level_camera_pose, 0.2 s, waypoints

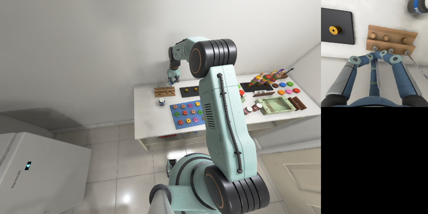R 90 638 575, 1 100 0, -96 1 28, 0, tips 0 -4 146, 8 4 146, -8 4 146. Base. Camera 731, 0 87 49, 100 0 0
R522659394501600500404501528000t500500500i500500500m500500500 B500500500

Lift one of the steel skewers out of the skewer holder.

R523656394t500505497i491497495m508496495
